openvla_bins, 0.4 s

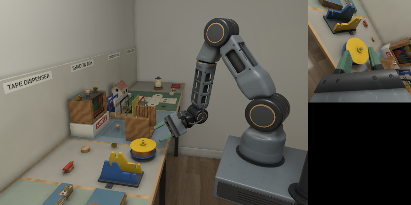R 20 129 859, -88 43 -19, -46 -87 19, 45. Base. Camera 1361, 0 -94 -33

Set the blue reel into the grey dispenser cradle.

141 148 133 177 115 189 121 128 128 128
